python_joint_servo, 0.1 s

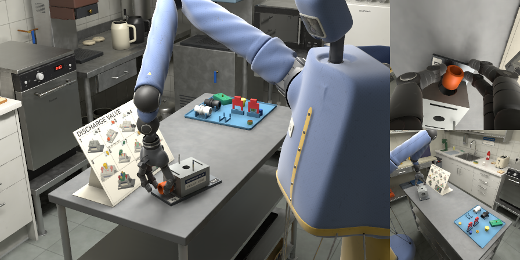R joints -53 142 31 129 -54 8 -151, 551 -309 53, -11 -9 -99, 74 -67 -2, 41, tips 0 -29 176, 15 39 178, -15 30 180. Torso joints 744. Base. Camera 615 1387 1025, -10 -91 -40, -99 12 -2
arm.servo_j([-0.926, 2.483, 0.548, 2.258, -0.935, 0.141, -2.637])
arm.gripper.move(0.041)
arm.move_thumb(0.000, -0.029, 0.176)
arm.move_index(0.015, 0.039, 0.178)
arm.move_middle(-0.015, 0.030, 0.180)
torso.move(0.744)
base.move(0.000, 0.000, 0.000)

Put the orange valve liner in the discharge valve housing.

arm.servo_j([-0.910, 2.466, 0.547, 2.267, -0.927, 0.144, -2.663])
arm.gripper.move(0.026)
arm.move_thumb(0.000, -0.021, 0.174)
arm.move_middle(-0.015, 0.018, 0.177)
